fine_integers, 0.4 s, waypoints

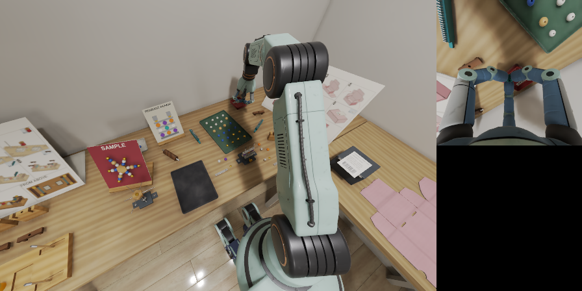R 560 -251 85, 8 -1 -100, 95 29 7, 7, tips 0 -11 131, 10 6 131, -10 5 131. Base. Head -28 55. Camera 44 176 605, 51 -27 -82, -47 -88 0
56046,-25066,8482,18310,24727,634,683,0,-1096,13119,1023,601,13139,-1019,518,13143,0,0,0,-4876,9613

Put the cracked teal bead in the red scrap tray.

62052,-28282,6035,20697,22182,776,0,0,-17,12355,-527,-284,11836,493,-353,11848,2,1,0,-4876,9611
